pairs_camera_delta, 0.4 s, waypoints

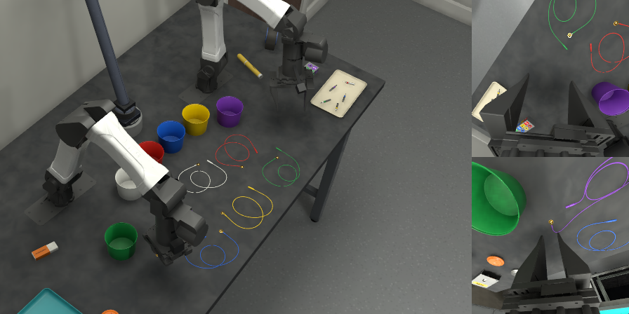R -192 222 1645, -7 68 73, 80 -40 45, 26. L 159 -144 1920, 0 80 60, -100 -1 2, 75. Camera 1457, 10 -65 -76

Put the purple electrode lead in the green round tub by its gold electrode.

R: position x=-5 y=+20 z=+34 rotation rx=+3.6 ry=-2.3 rz=+2.2
